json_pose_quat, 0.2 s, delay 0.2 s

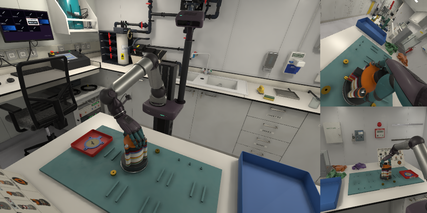R 607 138 161, -1 2 -100, 4 100 2, 87, tips 14 -1 125, 20 101 125, 4 100 126, -12 95 122, -27 96 106. Base. Camera 1087 473 661, -81 -35 -47, -43 90 6
{"arm": {"position": [0.607, 0.138, 0.161], "rotation": [0.006, -0.019, -1.000, -0.009], "gripper": 0.087, "thumb": [0.014, -0.001, 0.125], "index": [0.020, 0.101, 0.125], "middle": [0.004, 0.100, 0.126], "ring": [-0.012, 0.095, 0.122], "little": [-0.027, 0.096, 0.106]}, "base": [0.000, 0.000, 0.000]}

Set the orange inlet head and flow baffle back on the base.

{"arm": {"position": [0.608, 0.137, 0.156], "rotation": [0.006, -0.019, -1.000, -0.007], "gripper": 0.072, "thumb": [0.014, 0.005, 0.126], "index": [0.020, 0.097, 0.126], "middle": [0.004, 0.097, 0.126], "ring": [-0.011, 0.094, 0.122], "little": [-0.027, 0.096, 0.107]}}
